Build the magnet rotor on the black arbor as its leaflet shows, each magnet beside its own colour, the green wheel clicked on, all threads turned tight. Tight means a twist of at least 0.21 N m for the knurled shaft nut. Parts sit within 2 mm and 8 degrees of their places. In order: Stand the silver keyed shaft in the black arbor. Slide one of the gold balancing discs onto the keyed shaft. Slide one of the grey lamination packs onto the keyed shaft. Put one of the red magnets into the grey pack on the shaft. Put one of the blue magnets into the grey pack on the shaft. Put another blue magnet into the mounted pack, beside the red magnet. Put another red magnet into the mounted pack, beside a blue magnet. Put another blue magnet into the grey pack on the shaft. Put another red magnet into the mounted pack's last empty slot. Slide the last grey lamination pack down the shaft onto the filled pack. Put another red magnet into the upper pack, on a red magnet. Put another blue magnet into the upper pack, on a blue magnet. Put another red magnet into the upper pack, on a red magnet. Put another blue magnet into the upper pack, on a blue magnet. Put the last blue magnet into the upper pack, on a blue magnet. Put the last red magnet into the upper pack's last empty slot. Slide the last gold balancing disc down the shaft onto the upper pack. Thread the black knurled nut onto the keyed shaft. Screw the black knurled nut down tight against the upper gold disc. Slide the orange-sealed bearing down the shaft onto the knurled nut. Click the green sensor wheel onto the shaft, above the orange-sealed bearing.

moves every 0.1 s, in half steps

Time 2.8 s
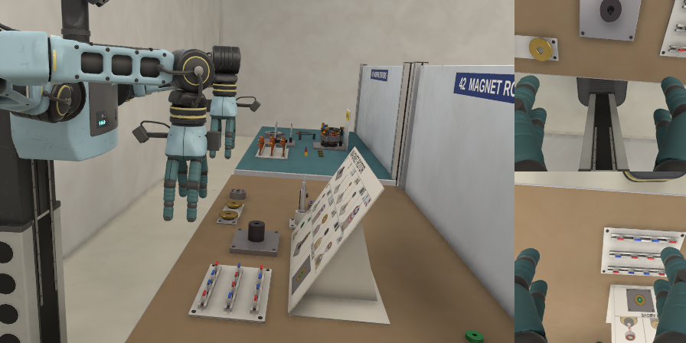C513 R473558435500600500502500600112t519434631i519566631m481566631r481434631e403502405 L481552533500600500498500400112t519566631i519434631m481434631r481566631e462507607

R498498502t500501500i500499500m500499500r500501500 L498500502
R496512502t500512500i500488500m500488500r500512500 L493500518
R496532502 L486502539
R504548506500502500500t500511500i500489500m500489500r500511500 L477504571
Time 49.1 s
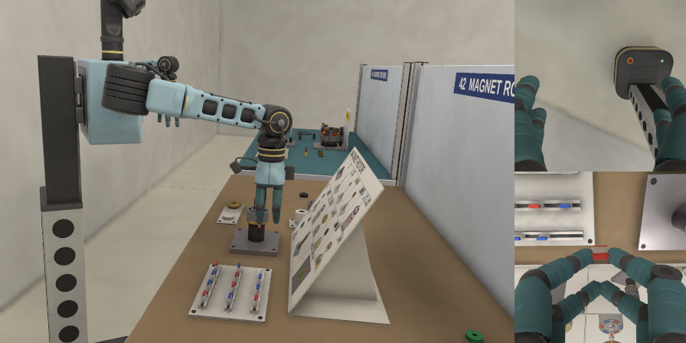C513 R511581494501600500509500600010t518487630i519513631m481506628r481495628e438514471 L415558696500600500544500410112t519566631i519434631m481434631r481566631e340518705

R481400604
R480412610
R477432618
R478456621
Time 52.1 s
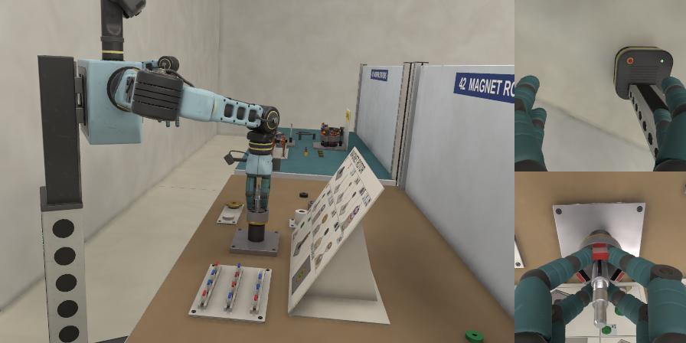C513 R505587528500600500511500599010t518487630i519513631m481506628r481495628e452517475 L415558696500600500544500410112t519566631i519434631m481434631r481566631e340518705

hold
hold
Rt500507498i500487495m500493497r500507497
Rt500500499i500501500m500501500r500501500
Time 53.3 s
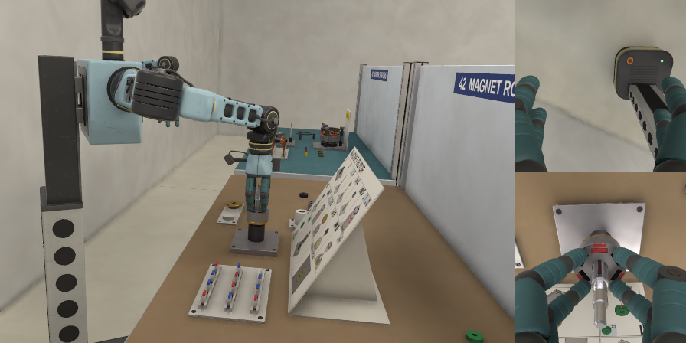C513 R505586528500600500511500599024t518480631i519520631m481518631r481482631e451516475 L415558696500600500544500410112t519566631i519434631m481434631r481566631e340518705

R498430499
R498406499m500501500r500499500e493502496
R499402490
R502416476m500501500
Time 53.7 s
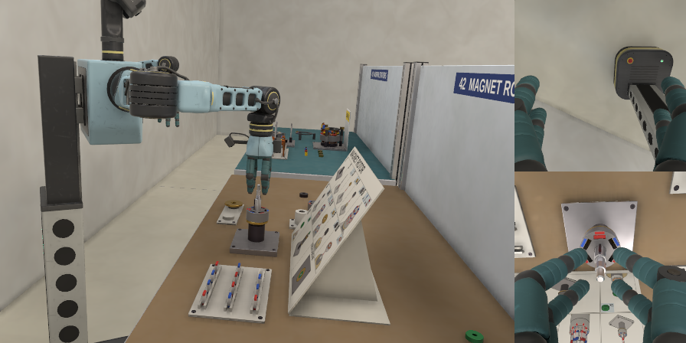C513 R505573527501600500511500599024t518480631i519520631m481519631r481481631e450516474 L415558696500600500544500410112t519566631i519434631m481434631r481566631e340518705

R504446447
R508478415
R510508391500498500500
R512532381
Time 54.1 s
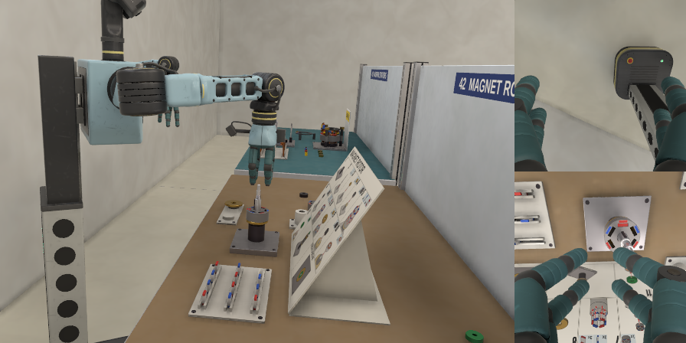C513 R507567516500600501511499599024t518480631i519520631m481520631r481480631e443515472 L415558696500600500544500410112t519566631i519434631m481434631r481566631e340518705

R511550378
R512560381e465500492
R513566383e480504495
R513570383
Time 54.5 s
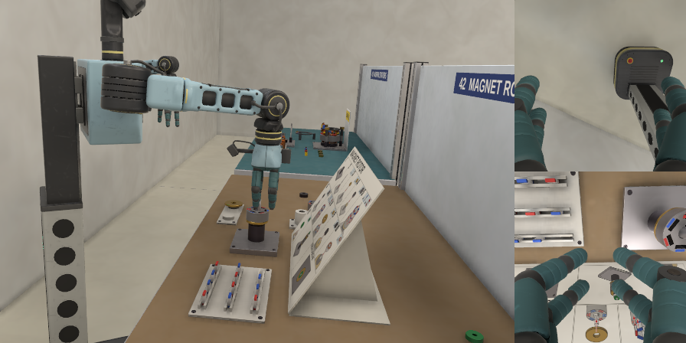C513 R509576496500600501510499600024t518480631i519520631m481520631r481480631e437514471 L415558696500600500544500410112t519566631i519434631m481434631r481566631e340518705

R512572385
R510572384
R510576393498498499500
R510580405
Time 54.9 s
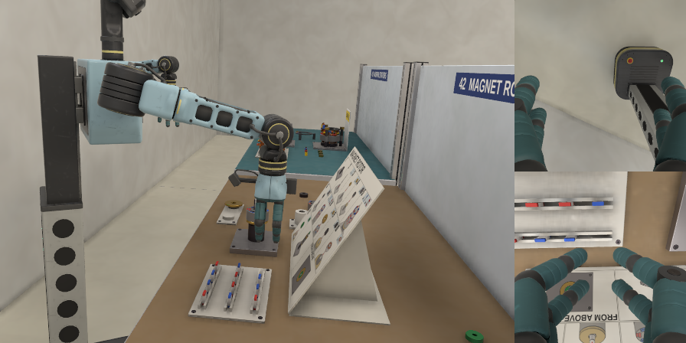C513 R511589477500600501510499600024t518480631i519520631m481520631r481480631e438514471 L415558696500600500544500410112t519566631i519434631m481434631r481566631e340518705

R505580430
R504572456497500498500
R500554479
R498532495
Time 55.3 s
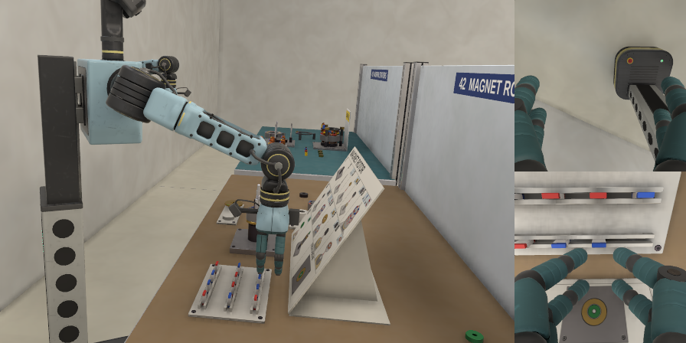C513 R512601467499600501509499600024t518480631i519520631m481520631r481480631e442516472 L415558696500600500544500410112t519566631i519434631m481434631r481566631e340518705

hold
hold
hold
hold
R499502502
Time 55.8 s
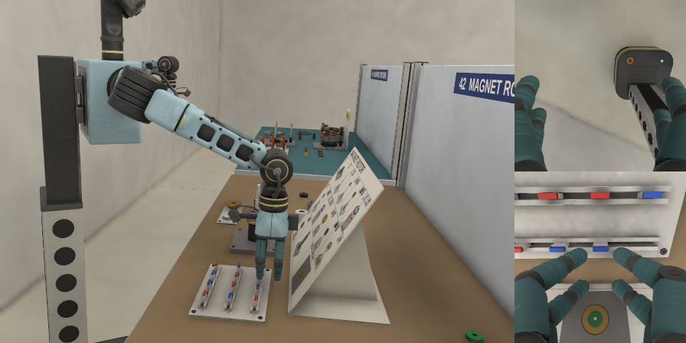C513 R512603467500600500509500600024t518480631i519520631m481520631r481480631e443516472 L415558696500600500544500410112t519566631i519434631m481434631r481566631e340518705

R497504501
R497506501
R497508501
R497514501
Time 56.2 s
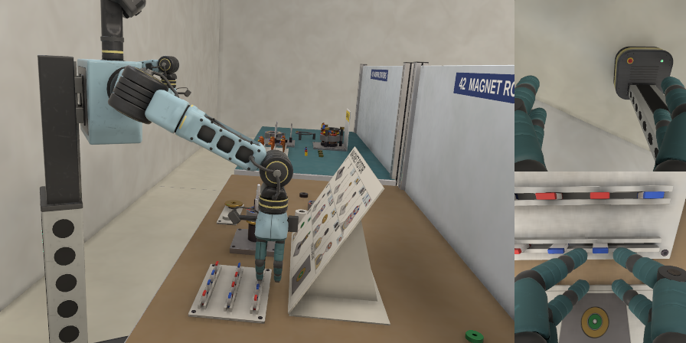C513 R512604467500600500509500600024t518480631i519520631m481520631r481480631e443516472 L415558696500600500544500410112t519566631i519434631m481434631r481566631e340518705

R497520501
R497516501
hold
R498502499
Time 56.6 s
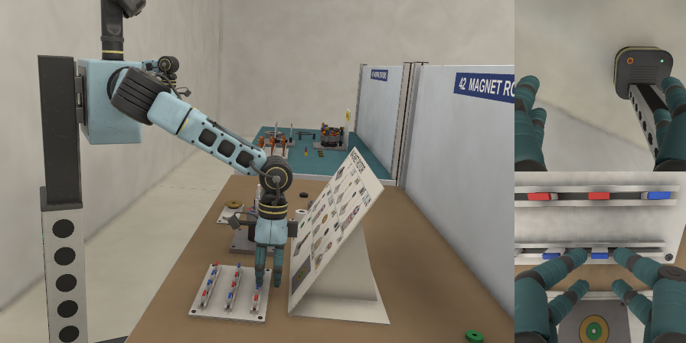C513 R512607467500600500509500600024t518480631i519520631m481520631r481480631e444517472 L415558696500600500544500410112t519566631i519434631m481434631r481566631e340518705

hold
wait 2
Rt500506500i500494500m500495500r500505500
hold
Rt500506500i500494500
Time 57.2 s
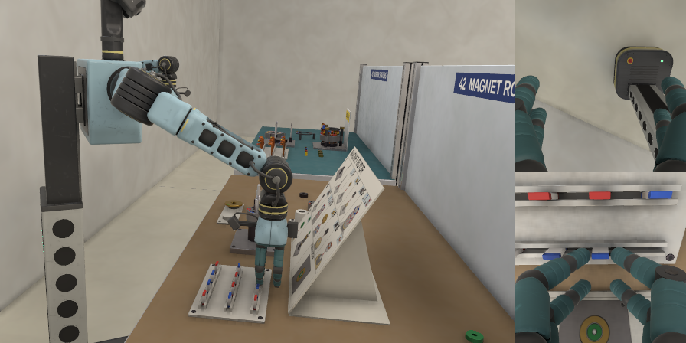C513 R512607467500600500509500600016t518484631i519517631m481517631r481483631e444517472 L415558696500600500544500410112t519566631i519434631m481434631r481566631e340518705

Rt500505500i500495500m500495500r500505500
Rt500501499i500499499m500495500
Rt500506497i500491496m500493497r500507497
Rt500511495i500482492m500487494r500513494
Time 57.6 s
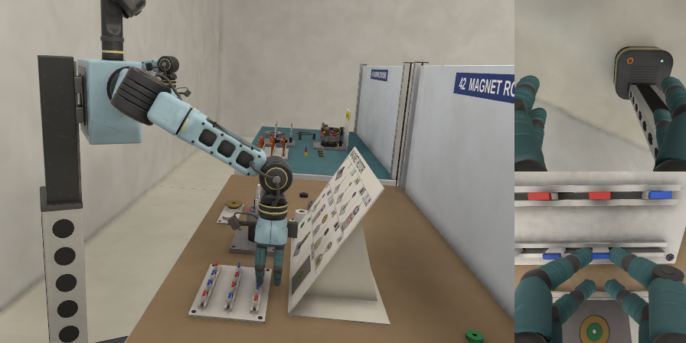C513 R512607467500600500509500600013t518486631i519515631m481511630r481488631e444517472 L415558696500600500544500410112t519566631i519434631m481434631r481566631e340518705

Rt500515493i500476488m500482490r500518490
R498484503500502500500
R497458505500508500500t500515494i500476489m500488494
R495430520500520500500r500512494
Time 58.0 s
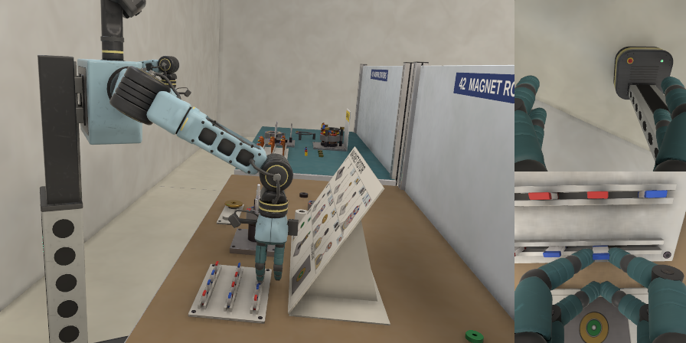C513 R512605467500600500511500599010t518488630i519514631m481506627r481494627e443516472 L415558696500600500544500410112t519566631i519434631m481434631r481566631e340518705

R492410546500532500500
R488404574500542500500e467486493
R488404594500546500500e469492494
R487408605500548500500
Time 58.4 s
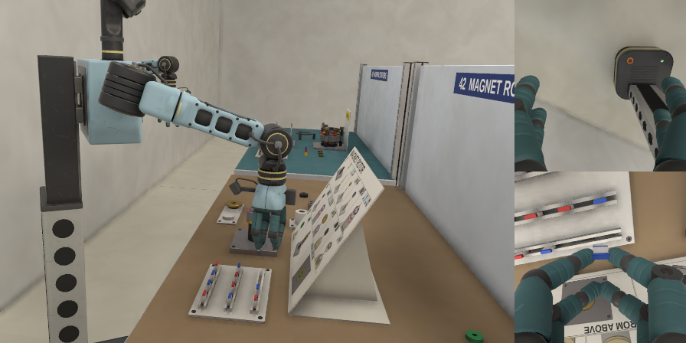C513 R511590478501600500531500595010t518488631i519514631m481506627r481494627e437514471 L415558696500600500544500410112t519566631i519434631m481434631r481566631e340518705

R487412610502550501500
R486414611502550501500
R484416610502550501500
R485418613502548501500
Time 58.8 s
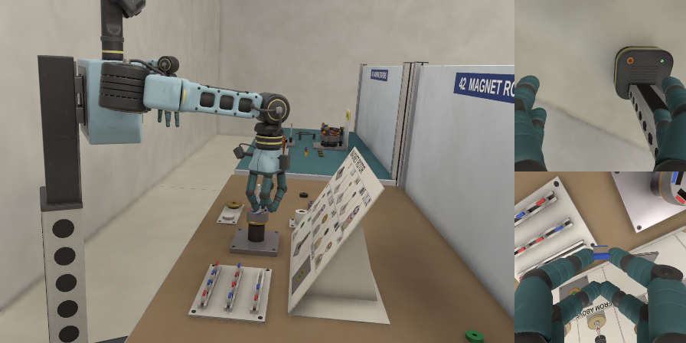C513 R509575496501600499557500582010t518488631i519514631m481506627r481494627e437513471 L415558696500600500544500410112t519566631i519434631m481434631r481566631e340518705

R485424617502548501500
R484438622502548501500
R483456624502550501500
R484484610502550501500
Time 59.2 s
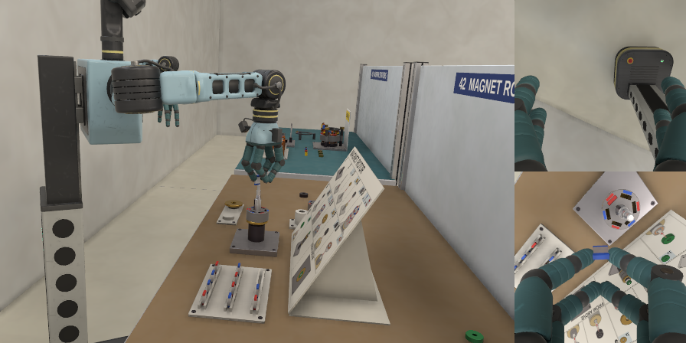C513 R507564516501600499578500563010t518488631i519514631m481506627r481494627e444514472 L415558696500600500544500410112t519566631i519434631m481434631r481566631e340518705

R488516587502548501500
R491552557502538501500
R495584529502524501500
R494596510
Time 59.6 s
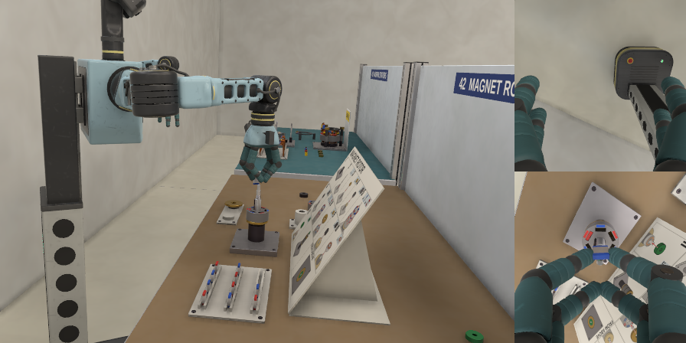C513 R506570528500600499590500543010t518488631i519514631m481506627r481494627e451516475 L415558696500600500544500410112t519566631i519434631m481434631r481566631e340518705

R496590503
R496566500
hold
R498514499
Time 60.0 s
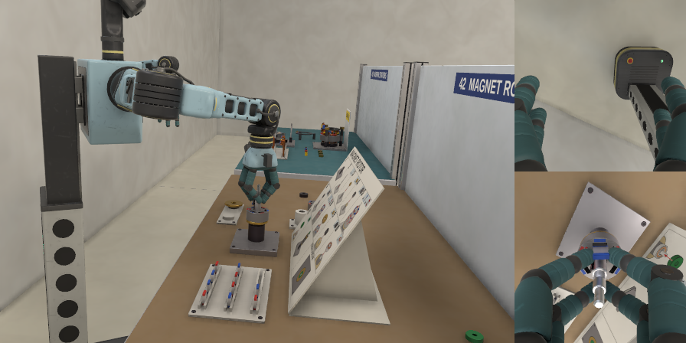C513 R505583528500600499591500542010t518488631i519514631m481506627r481494627e452516475 L415558696500600500544500410112t519566631i519434631m481434631r481566631e340518705

hold
hold
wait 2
R497498501500502500500
R496498500500504500500
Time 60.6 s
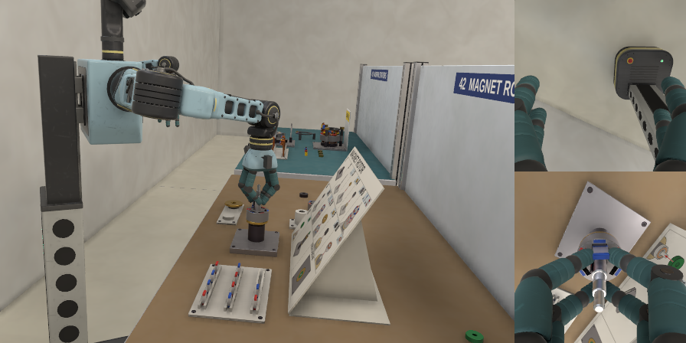C513 R505583528500600500591500542010t518488631i519514631m481506627r481494627e452516475 L415558696500600500544500410112t519566631i519434631m481434631r481566631e340518705

R496500500
R498504499
R498506499
R498508499
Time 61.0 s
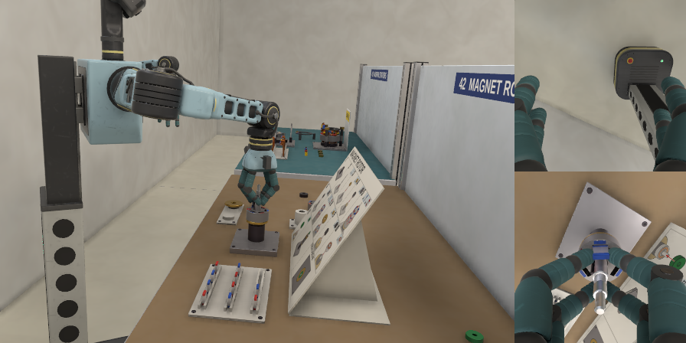C513 R505584528500600500591500540010t518488631i519514631m481506627r481494627e452516475 L415558696500600500544500410112t519566631i519434631m481434631r481566631e340518705

R498506499
R498506499
R498506499
R498508499
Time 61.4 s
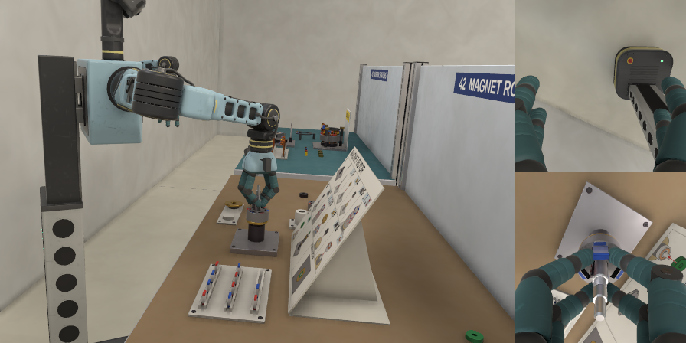C513 R505585528500600500591500540010t518488631i519514631m481506627r481494627e452516475 L415558696500600500544500410112t519566631i519434631m481434631r481566631e340518705

R498508499t500513495i500476488
R498506499
hold
hold
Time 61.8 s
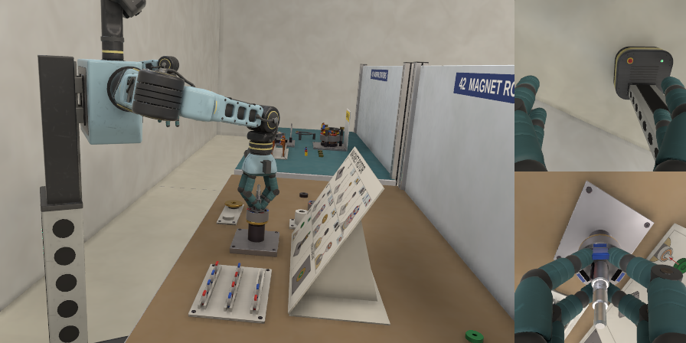C513 R505587528500600500591500540010t518487631i519514631m481506627r481494627e452516475 L415558696500600500544500410112t519566631i519434631m481434631r481566631e340518705

hold
Rt500511496i500482492m500491496r500509496
Rt500504499i500494498m500497499r500503499
Rt500499500i500501500m500501500r500499500
Rt500497500i500503500m500503500r500497500
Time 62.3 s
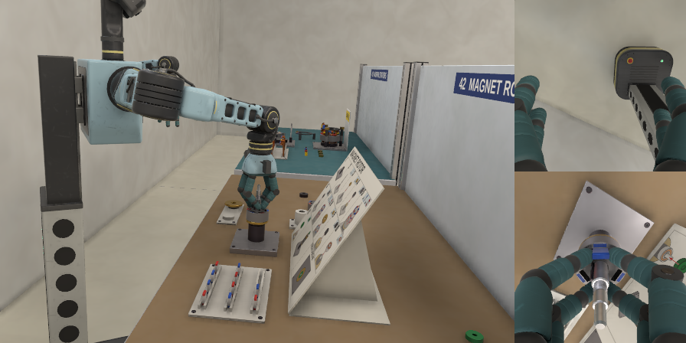C513 R505587528500600500591500540013t518486631i519515632m481507628r481493628e452516475 L415558696500600500544500410112t519566631i519434631m481434631r481566631e340518705

Rt500495500i500505500m500505500r500495500
Rt500494499i500505499m500508501r500492501
Rm500509502r500491502
Rt500498500i500502500m500508503r500492503
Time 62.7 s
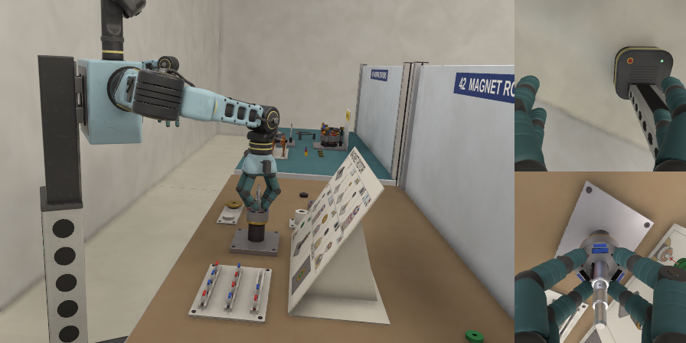C513 R505587528500600500591500540024t518480630i519520631m481515629r481485629e452516475 L415558696500600500544500410112t519566631i519434631m481434631r481566631e340518705

R498496499m500506502r500494502
R498474499
R498448499
R497418501i500499500e493502496
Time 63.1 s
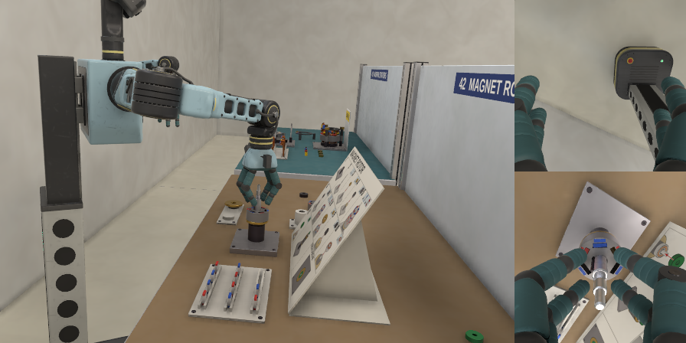C513 R505581528500600500591500540025t518480631i519521631m481519631r481481631e451516475 L415558696500600500544500410112t519566631i519434631m481434631r481566631e340518705

R497402498500498500500
R499408486500486500500
R501428466499474502500
R505460434499462502500
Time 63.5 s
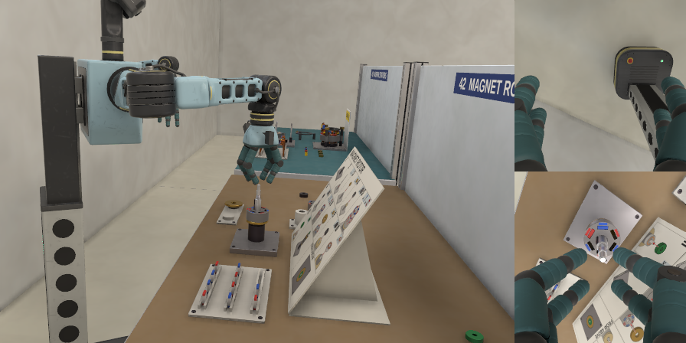C513 R505567525500600500587500549024t518480631i519520631m481519631r481481631e449516474 L415558696500600500544500410112t519566631i519434631m481434631r481566631e340518705

R507490405499458502500
R508518383500456500500
R508534376500458500500
R508546376500458500500
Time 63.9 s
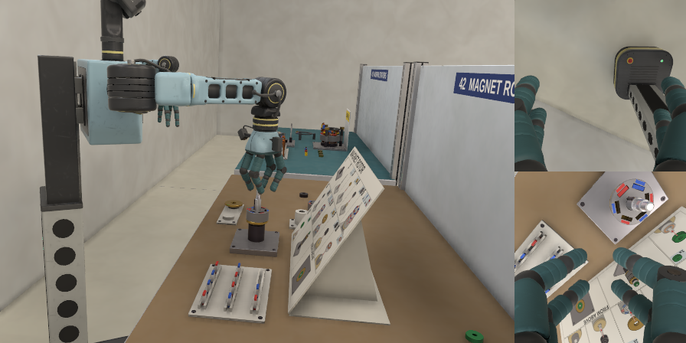C513 R507570506500600500573500569024t518480631i519520631m481519631r481481631e440513471 L415558696500600500544500410112t519566631i519434631m481434631r481566631e340518705

R507552378498456499500e463496493
R508556379498456499500e475502495
R508558379498456499500
R508558379498458499500
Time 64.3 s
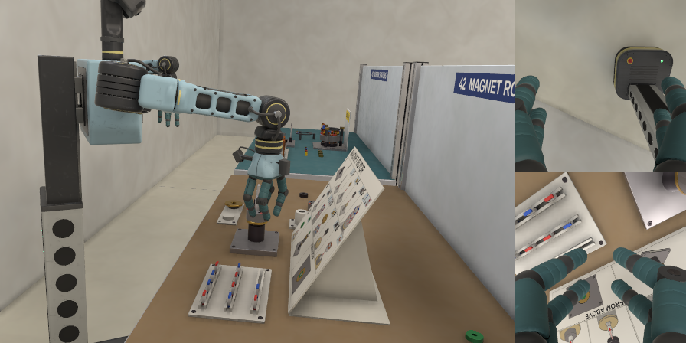C513 R509579486500600501553500585024t518480631i519520631m481519631r481481631e435513470 L415558696500600500544500410112t519566631i519434631m481434631r481566631e340518705

R506560379498458499500
R507560380498456499500
R508562383498456499500
R507566394497456498500
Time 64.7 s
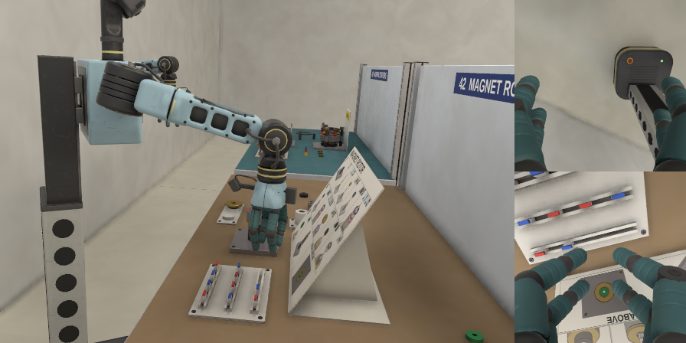C513 R511590466499600501530499595024t518480631i519520631m481519631r481481631e437514471 L415558696500600500544500410112t519566631i519434631m481434631r481566631e340518705

R504572411497458498500
R502570439497466498500
R500562468498474499500
R500542488
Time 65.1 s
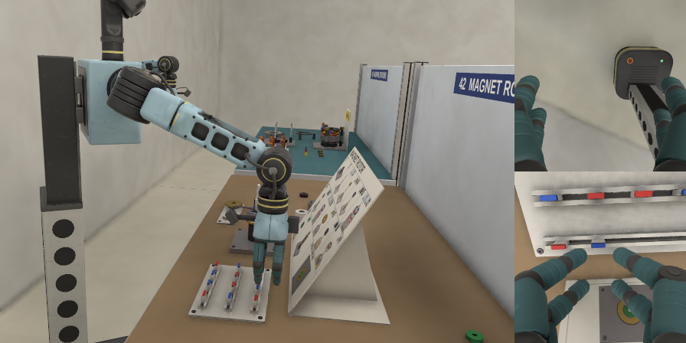C513 R511601456499600501511499599024t518480631i519520631m481519631r481481631e442516472 L415558696500600500544500410112t519566631i519434631m481434631r481566631e340518705

hold
R499506502498498499500
hold
hold
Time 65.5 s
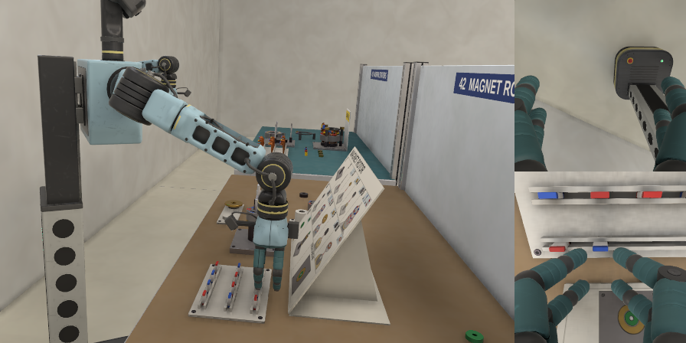C513 R511603456500600500509500600024t518480631i519520631m481519631r481481631e443517472 L415558696500600500544500410112t519566631i519434631m481434631r481566631e340518705

R497502501
R497504501
R497508501
R497508501
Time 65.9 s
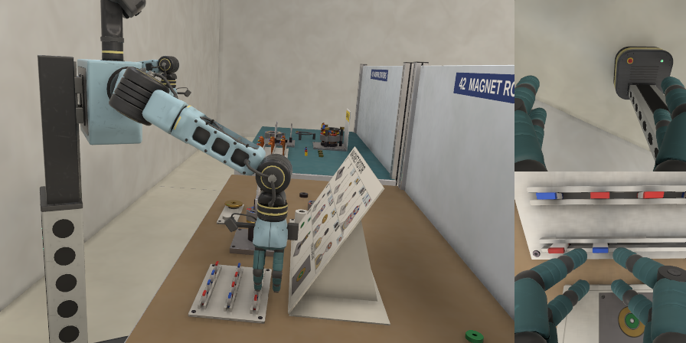C513 R511604456500600500509500600024t518480631i519520631m481519631r481481631e444517472 L415558696500600500544500410112t519566631i519434631m481434631r481566631e340518705

R497514501
R497518501
R497516501
hold
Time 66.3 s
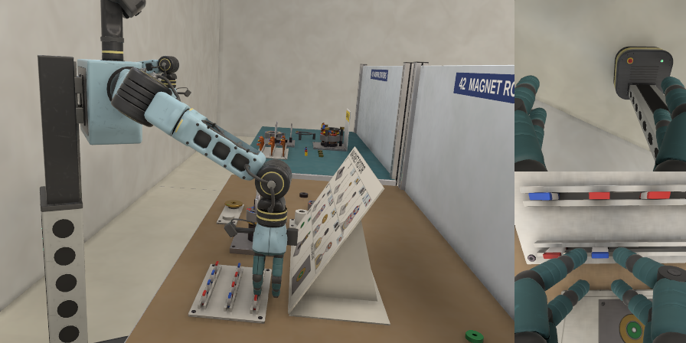C513 R511607456500600500509500600024t518480631i519520631m481519631r481481631e445517472 L415558696500600500544500410112t519566631i519434631m481434631r481566631e340518705

hold
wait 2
Rt500505500i500495500m500496500r500504500
hold
Rt500505500i500495500m500496500
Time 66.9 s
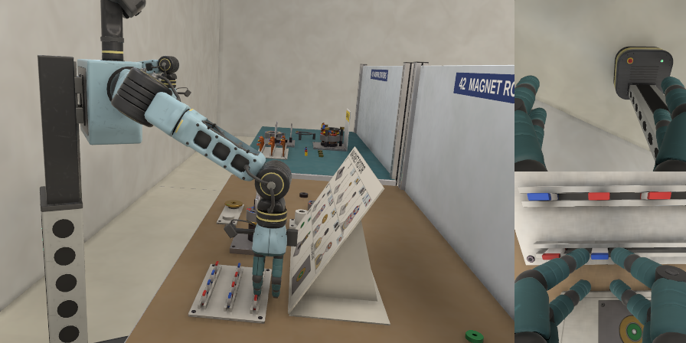C513 R511607456500600500509500600017t518483631i519517631m481517631r481483631e445518472 L415558696500600500544500410112t519566631i519434631m481434631r481566631e340518705

Rt500505500i500495500m500496500r500504500
Ri500495500m500496500r500504500
Rt501500500i500499500m500496501
Rt500504498i500493497m500496498r500504498
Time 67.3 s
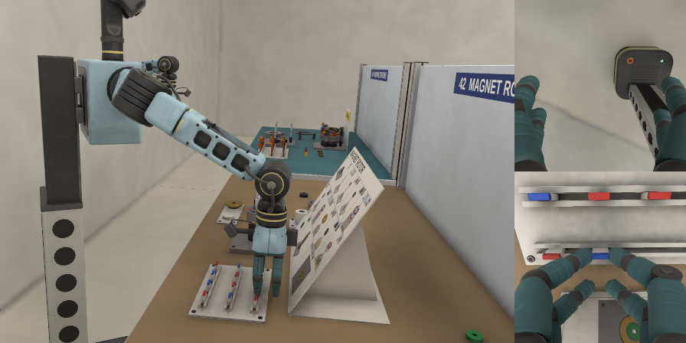C513 R511607456500600500509500600013t518486632i519515632m481513631r481487631e445518472 L415558696500600500544500410112t519566631i519434631m481434631r481566631e340518705

Rt500510496i500485493m500489495r500511495
Rt500515493i500477489m500482490r500518491
Rt500515493i500477489r500516492
R499484502500496500500t500516493m500487493
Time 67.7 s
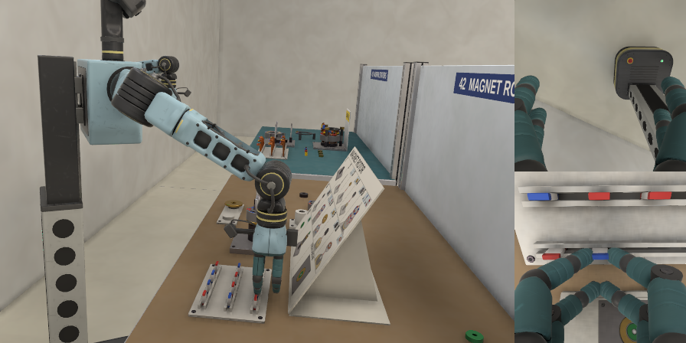C513 R511607456500600500509500600010t518487630i519514631m481505627r481494627e445518472 L415558696500600500544500410112t519566631i519434631m481434631r481566631e340518705

R498460503500492500500t500515494i500477489
R495434520500482500500
R494418547500472500500e457488490
R491414577500464500500
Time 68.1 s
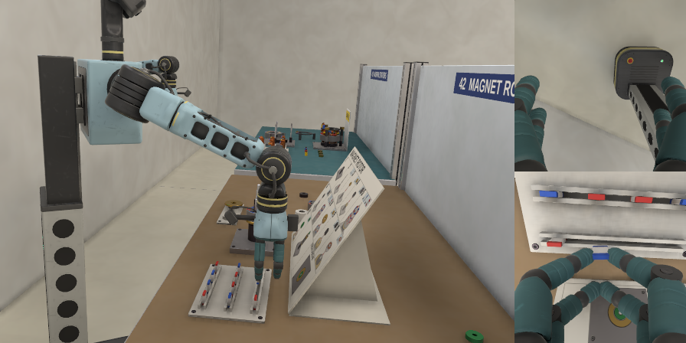C513 R511598459500600500500500600010t518487631i519514631m481505627r481494627e441516471 L415558696500600500544500410112t519566631i519434631m481434631r481566631e340518705

R491416598500458500500
R489422610500456500500
R490424616502456501500
R489426618502456501500
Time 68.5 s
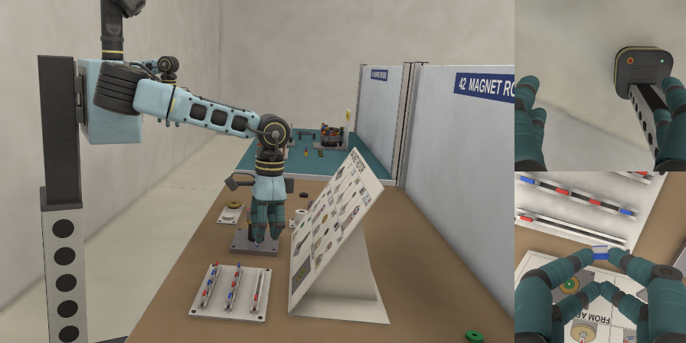C513 R510585476501600499476501597010t518487631i519514631m481505627r481494627e435513470 L415558696500600500544500410112t519566631i519434631m481434631r481566631e340518705

R489428618502456501500
R487428617502456501500
R486428618502456501500
R487432621502456501500
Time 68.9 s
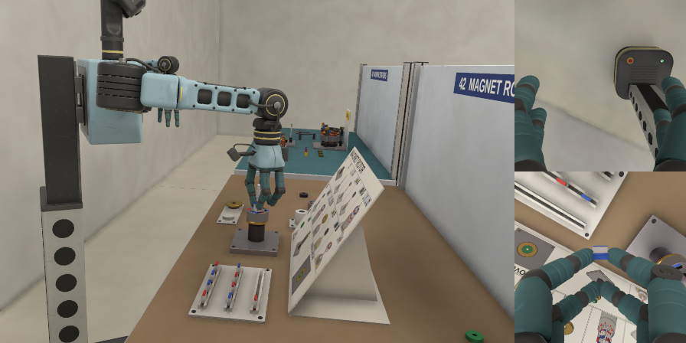C513 R508573496501600499453501588010t518487631i519514631m481505627r481494627e436513470 L415558696500600500544500410112t519566631i519434631m481434631r481566631e340518705

R488438624502456501500
R488450624502456501500
R487466621502456501500
R489492606502458501500
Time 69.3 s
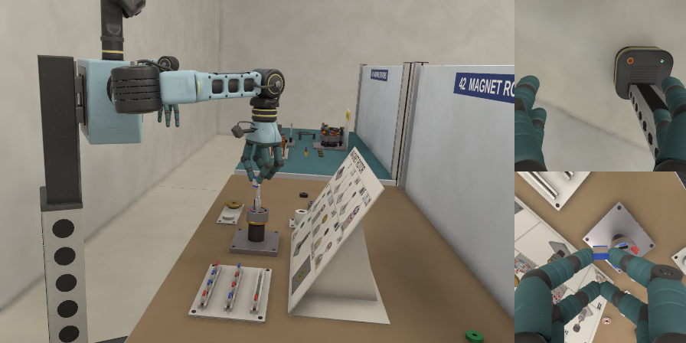C513 R506564516501600499432501574010t518487631i519514631m481505627r481494627e444514472 L415558696500600500544500410112t519566631i519434631m481434631r481566631e340518705

R490524579502458501500
R493556549502466501500
R495584525
R497592510
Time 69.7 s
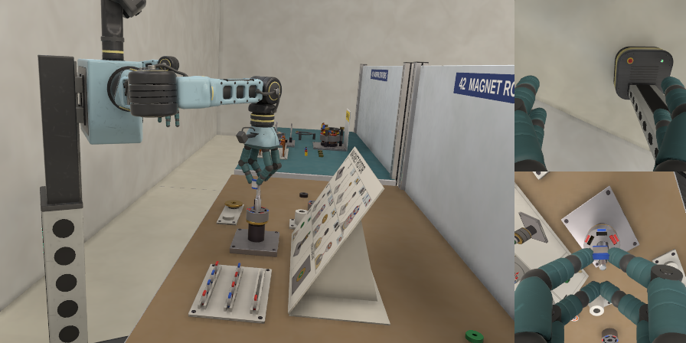C513 R505571527500600500419500558010t518487631i519514631m481505627r481494627e450516474 L415558696500600500544500410112t519566631i519434631m481434631r481566631e340518705

R497586501i501476488
R497562498
R497534498
hold
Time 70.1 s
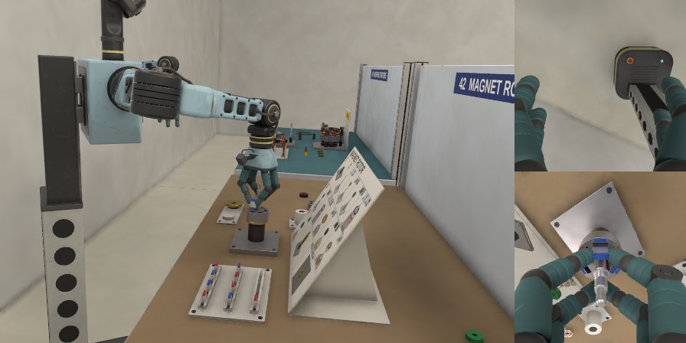C513 R505583527500600500418500558010t518487631i519514631m481505627r481494627e451516475 L415558696500600500544500410112t519566631i519434631m481434631r481566631e340518705

hold
hold
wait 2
R498498499500502500500
R498500499
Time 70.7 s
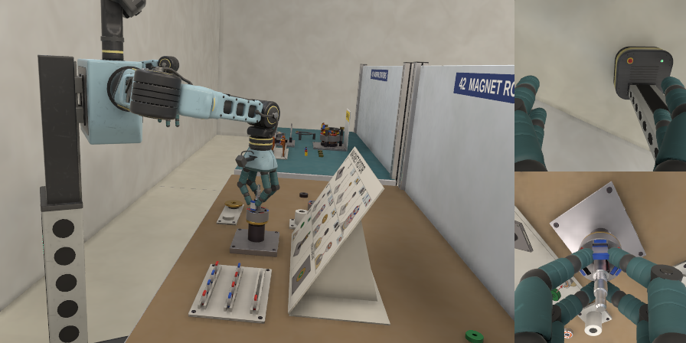C513 R505583527500600500418500558010t518487631i519514631m481505627r481494627e451516475 L415558696500600500544500410112t519566631i519434631m481434631r481566631e340518705

R498504499
R498506499
R498508499
R497506501
